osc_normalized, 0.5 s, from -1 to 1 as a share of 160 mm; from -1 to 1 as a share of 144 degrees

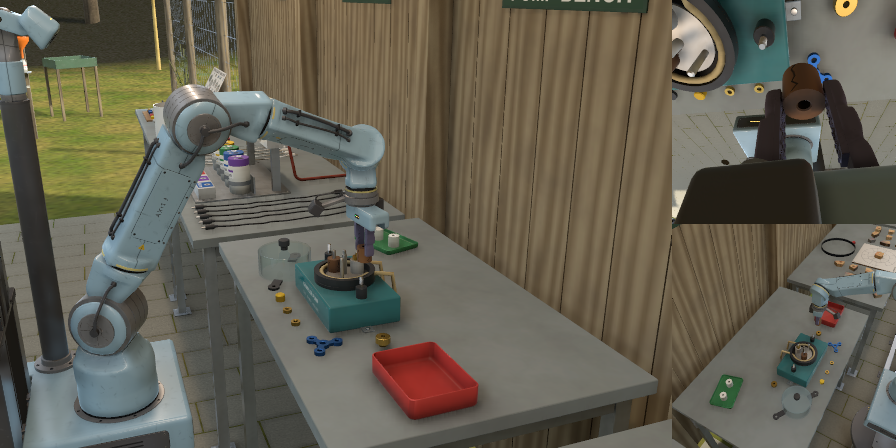R 552 -14 186, 0 0 -100, 12 -99 0, 28. Base. Camera 91 -1230 671, 30 90 -32, 95 -32 -1

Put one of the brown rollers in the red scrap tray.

[0.066, -0.668, -0.213, -0.001, 0.001, -0.039, 0.49, 0.000, 0.000, 0.000]
